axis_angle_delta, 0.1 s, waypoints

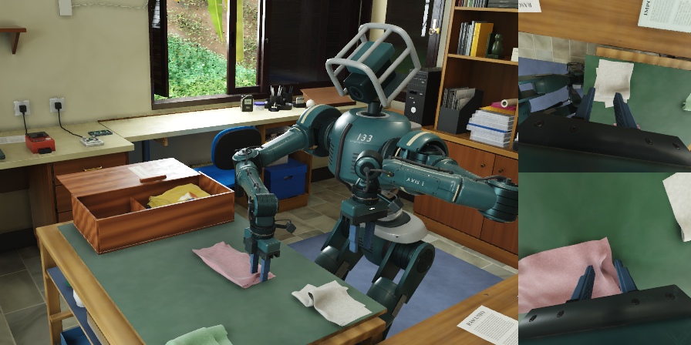R 480 50 32, 2 -5 -100, -1 100 -5, 37. L 352 298 193, -1 0 -100, 100 -8 -1, 34. Base. Camera 1230 1089 764, -55 -77 -32, -82 57 3

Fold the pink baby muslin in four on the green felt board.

right position: 0.0 0.0 -0.4; rotation: 1.00 -0.09 0.00 0.6
left rotation: -0.02 -1.00 0.07 0.5
base: 0.0 0.0 0.0
